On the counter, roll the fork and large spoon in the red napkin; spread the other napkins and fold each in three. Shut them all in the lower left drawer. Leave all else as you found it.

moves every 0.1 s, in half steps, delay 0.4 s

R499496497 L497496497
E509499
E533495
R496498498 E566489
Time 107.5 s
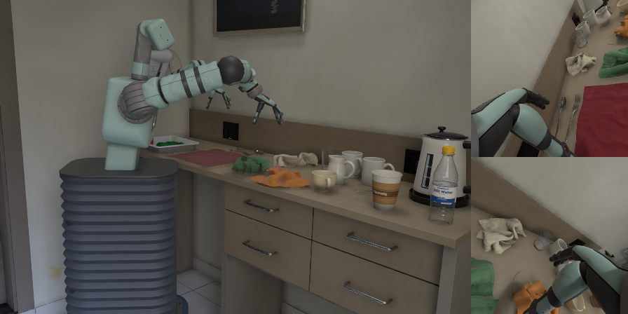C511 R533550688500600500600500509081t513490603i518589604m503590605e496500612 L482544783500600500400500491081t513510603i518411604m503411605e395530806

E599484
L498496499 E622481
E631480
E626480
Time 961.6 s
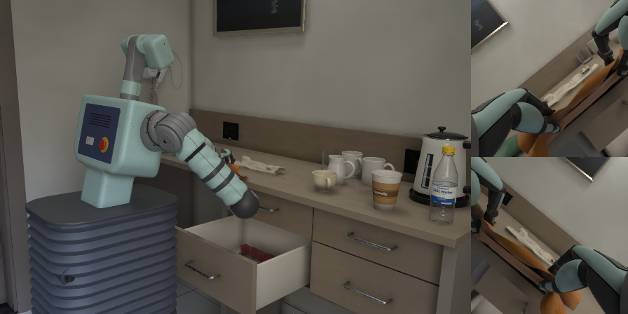C511 R495592667523587544565453559000t511532606i514544606m504545605e508600580 L471593692546587519435547440000t511467606i522460605m503455606e386602712

R499500499 L499500499
R497502497 L497502497
R498504494 L496504496
R496508493 L496508493
R496514493 L496514493
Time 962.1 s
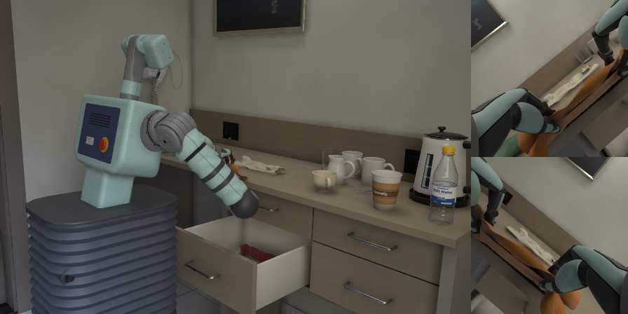C511 R495592667523587544565453559000t511532606i514544606m504545605e508600580 L471592692546587519435547440000t511467606i522460605m503455606e386602712

R496518490 L495518491
R497522487 L495524488
R498526486 L498526486e493502498
R501530483499500501500 L501528483499500501500e499502496
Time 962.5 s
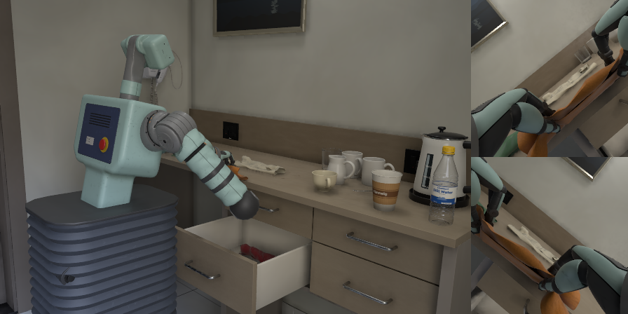C511 R494594666523587544565453559000t511532606i514544606m504545605e508600578 L471594691546587519435547440000t511467606i522460605m503455606e385603711

R505534479496500504500 L504532480497500503500e502506490
R510534478496500504500 L508534476497500505500e506508486
R513536475496500504500 L511536477495500507500e511510485
R514536474494500505500 L511536477494500505500e511510485
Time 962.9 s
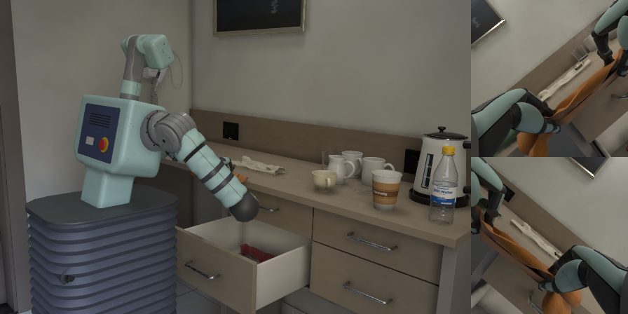C511 R494600663523587544565453559000t511532606i514544606m504545605e508600573 L470600688546587519435547440000t511467606i522460605m503455606e383604711

R514536474495500507500 L513536475494500505500e512510484
R517534474495500507500 L517534474494500505500
R520532471494500505500 L520532471494500505500
R527526468494500505500e518462463 L526526469494500505500
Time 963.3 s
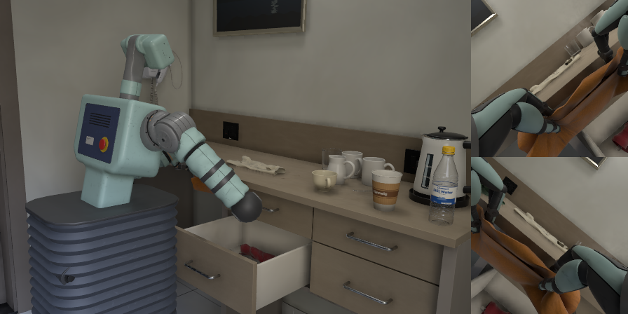C511 R496609658520589541567457561000t511532606i514544606m504545605e510597564 L473609683542589516434543438000t511467606i522460605m503455606e384606707

R533522465496500504500e522452459 L533522465496502504500
R539518463496500504500 L539518463496502504500
R542516460494500505500 L542514463496500504500e547502469
R542516460494500505500 L542514463496500504500e549498470
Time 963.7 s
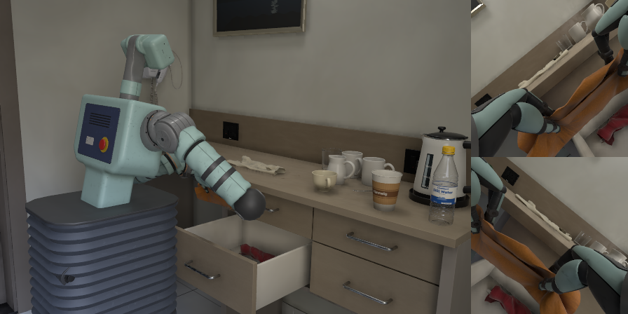C511 R502618651515592537569463563000t511532606i514544606m504545605e513590553 L478618676538592512432537436000t511467606i522460605m503455606e390609701

R542516463496500504500 L541516461494500505500e546496470
R540518467496500504500 L539518465494500505500
R539522471496500504500 L537522472496502504500
R532530482497500503500 L531530483497502503500
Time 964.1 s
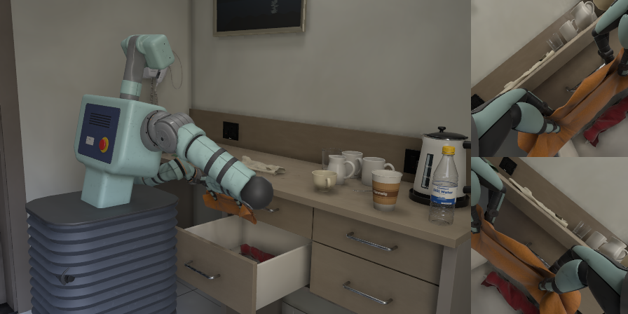C511 R510622644512593534570468564000t511532606i514544606m504545605e515581546 L486622669535593509431533436000t511467606i522460605m503455606e397610696

R524538494t503519493 L526536496
R521544503 L522542504e517490507
R519546507499500501500 L519546507e515488511
R518546508 L518546511e514490506
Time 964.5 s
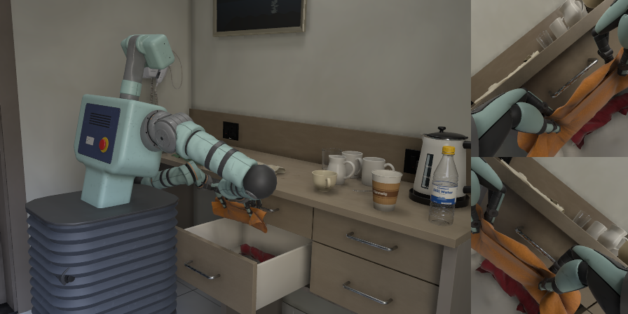C511 R519627637509595531571472565000t511532606i514544606m504545605e517571539 L495628662532595506430528435000t511467606i522460605m503455606e406609689

R518546508 L518546511499500501500e514490504
R518546508 L518546508e517492501
R518546508 L519546510e517492498
R518544508 L518544511e517490495
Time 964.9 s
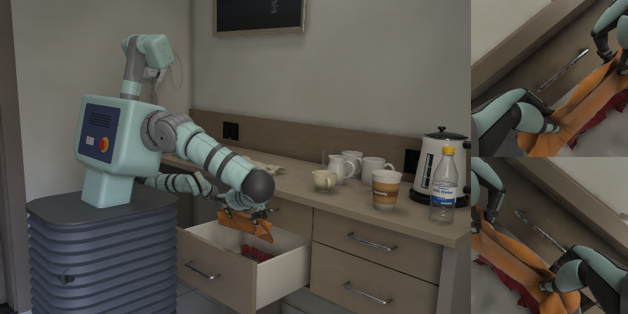C511 R525640638508595530571473565000t511532606i514544606m504545605e515576541 L501640663531595506429528435000t511467606i522460605m503455606e410607690

R518540511 L516540512e517490495
R516536512 L518536514
R516532512 L516532515
R515530514 L515530516
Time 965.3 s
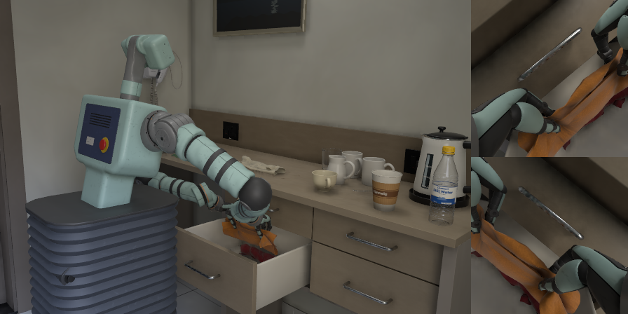C511 R529650639508595530571473565000t511532606i514544606m504545605e514581543 L505649665530595506429527434000t511467606i522460605m503455606e412606689

R513528512e498518525 L513528515500500497500
R512522511e499514523 L512522513
R511518512501500499500e496514520 L511520512
R508514509e496514517 L508516509
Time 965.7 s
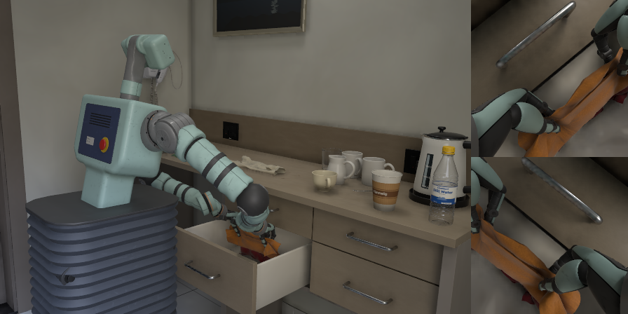C511 R533658642507595530571473565000t511532606i514544606m504545605e513587548 L509658667530595505429526434000t511467606i522460605m503455606e416604687

R505510506e498510513 L505510509
R504506504e499508511 L502504506i495510495
R503502503e499504508 L500502503
Re500502506
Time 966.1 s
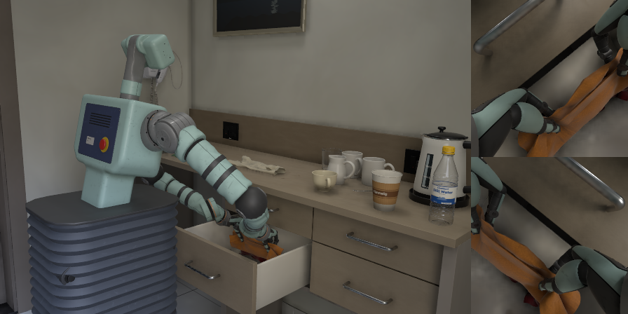C511 R536664645508595531571473565000t511532606i514544606m504545605e512590552 L512664670531595506430527434000t511467606i522460605m503455606e419603685

hold
hold
hold
hold
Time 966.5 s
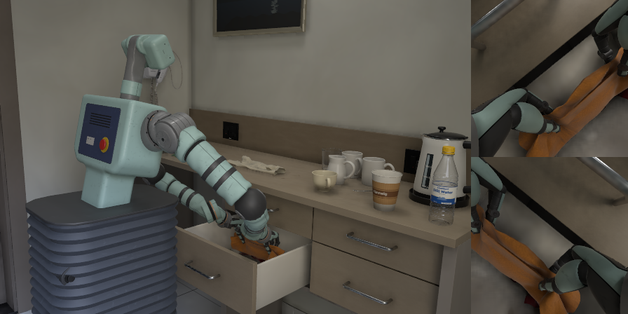C511 R537666646508595531571473565000t511532606i514544606m504545605e511592554 L513666671532595506430527434000t511466606i523459605m503455606e420602684

R497500500 L497498500
R497502500 L497502500
R497508497 L497508500499500501500
R497514497499500501500 L496514498
R496516498497500503500 L495516497499500501500e510496494
R495516497497500503500 L493518498498500504500e513492497
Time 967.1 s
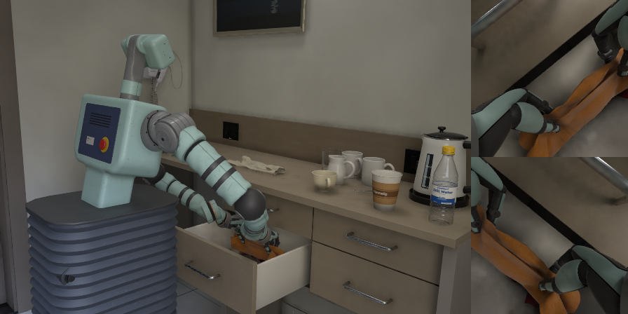C511 R536667646508595531571473565000t511532606i514544606m504545605e511592554 L513667671532595506430527434000t511466606i523459605m503455606e421602684

R495516494497500503500 L492518497496500504500e510494494
R491516492496500504500 L492514494496500504500e507494493
R489516491496500504500 L491514492496500504500e507494493
R489514491496500504500 L488514492496500504500e506496495
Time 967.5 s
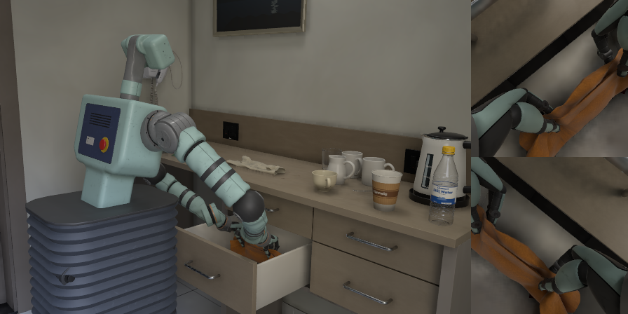C511 R536671645506595530571475566000t511532606i514544606m504545605e510594555 L512671670530595504429525434000t511466606i523459605m503455606e422602682

R489514491496500504500 L488514492497500505500e506496495
R489514491496500504500 L488514492497500505500e506496495
R488512489496500504500 L486512491496500504500e503500495
R488510489497500503500 L486510491497500503500
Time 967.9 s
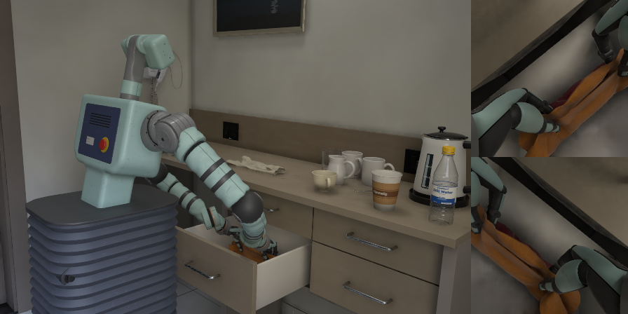C511 R534675644503596527572479566000t511532606i514544606m504545605e510595556 L511675669527596501429521433000t511466606i523459605m503455606e423601681

R487510488497500503500 L485510489497500503500
R487508488496500504500 L485508489496502504500
R488508489 L485508489496502504500
R488508489497500503500 L486510491497500503500
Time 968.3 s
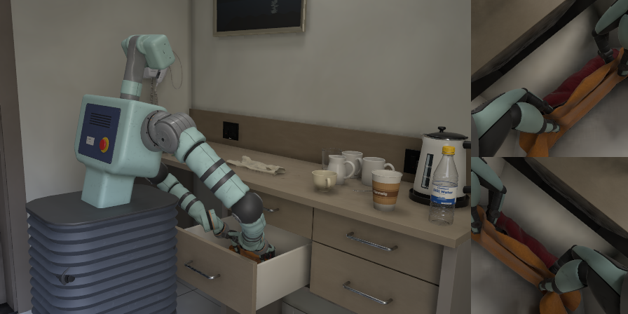C511 R532678641500597524573483567000t511532606i514544606m504545605e509595556 L508679667524597499428517433000t511466606i523459605m503455606e424601680

R488508489497500503500 L488508489498500504500
R488508489497500503500 L489506491498500504500
R491504492497500503500 L490504495
R495500497 L492500497
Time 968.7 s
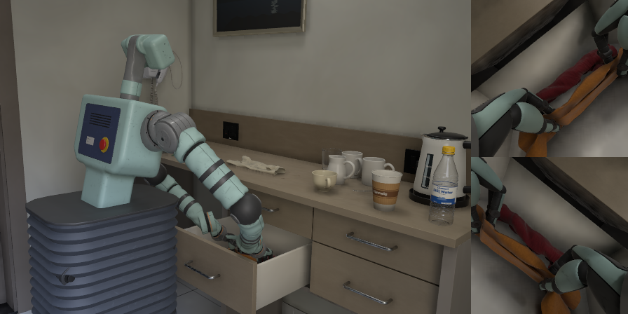C511 R529682639498598522573487567000t511532606i514544606m504545605e508596556 L505682664521598496427513433000t511466606i523459605m503455606e422602679

hold
R499498499
hold
hold
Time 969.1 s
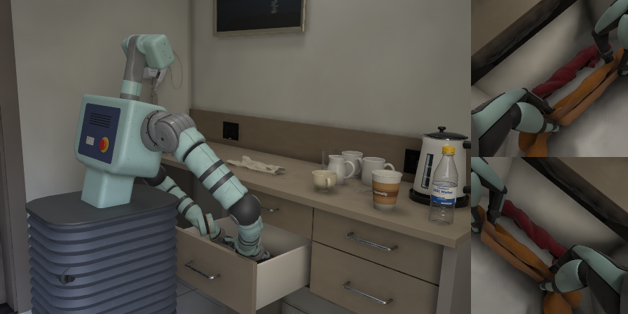C511 R527683637496598520573489567000t511532606i514544606m504545605e508596555 L504683662519598495427511432000t511466606i523459605m503455606e422603678

hold
R497496500t503509497i503493498m499503500 L497496500499500501500t503491497i495503499m501499499
R496494498t502491499i503509501m499514501 L496496498t502510500i497489502m501488500
Rt502479499i502522500m500521501 Lt502522500i496475501m501477500
R497496497499500501500t501477499i501526499m500517500 L496496498t502524499i497473499m500480499
R496496498i501520498m500513500 L495496497t500519499i498481499m500486499
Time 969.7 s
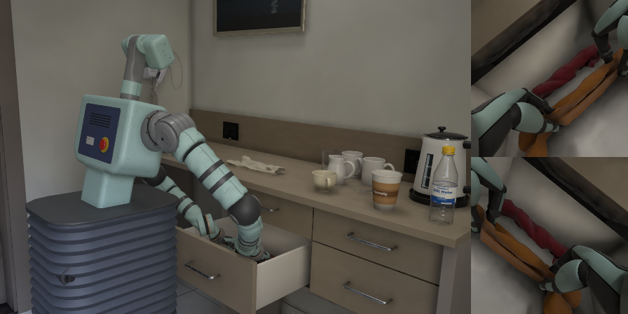C511 R527684637496598520573489567000t511532606i515544606m504546605e508596555 L503683662519598495427510432000t511466606i522458605m503454606e422603678

R496494498t500492499i501510498 Lt500509499
L496494498
R496496498 L496494498499500501500
R495496497 L496494498
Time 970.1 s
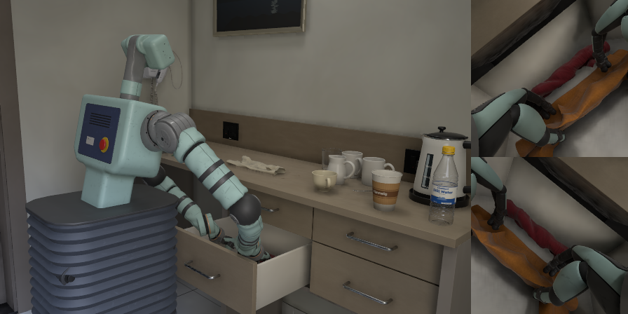C511 R527683637495598519573490567041t513512605i517566606m503566605e508596555 L503683662519598495427510432041t513487605i518433606m503433605e421603678

L496494498
R496494498499500501500 L496496498
hold
L496496498
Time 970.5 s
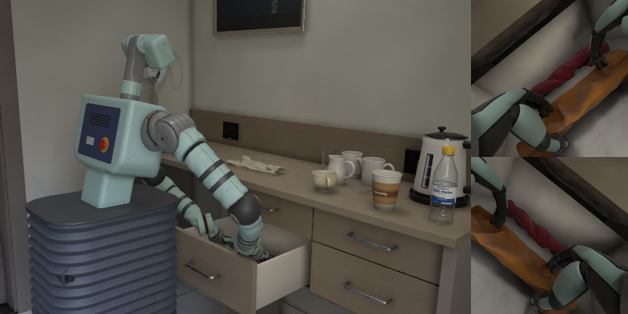C511 R526683636495598519573490567047t513509604i518569605m503569606e508596554 L502683661518598494427509432047t513490605i518432606m503431605e421603679

hold
hold
hold
hold
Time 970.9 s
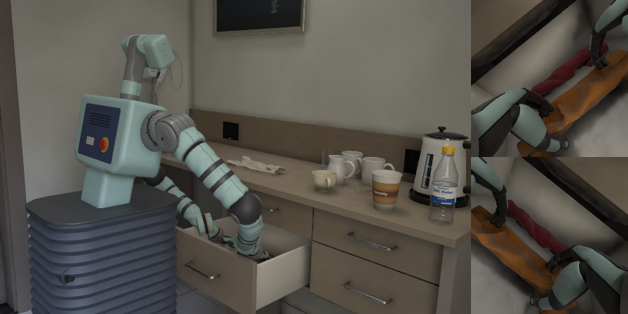C511 R526683636495598518573491567047t513509604i518569605m503569606e508595554 L502683661518598494427509432047t513491605i518432606m503431605e421603679

L500496500
hold
L499496501
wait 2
R497492500 L497492500
R496488498e508492501 L496486498
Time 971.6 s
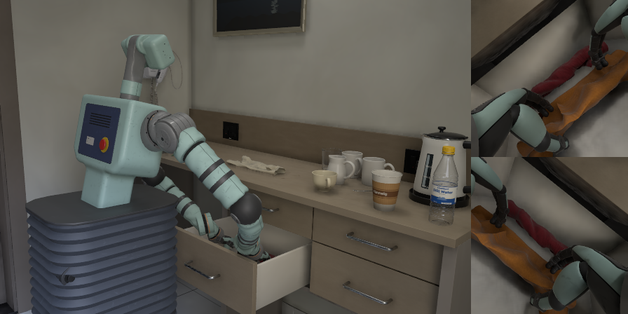C511 R526683636495598518573491567047t513509604i518569605m503569606e508595554 L502683661518598494427509432047t513491605i518432606m503431605e421603679

R496482498e511488498 L496480498
R495476497e509486495 L496476498
R495472497 L495474497
R496470496 L495472497
R493468498 L493468498e497498521
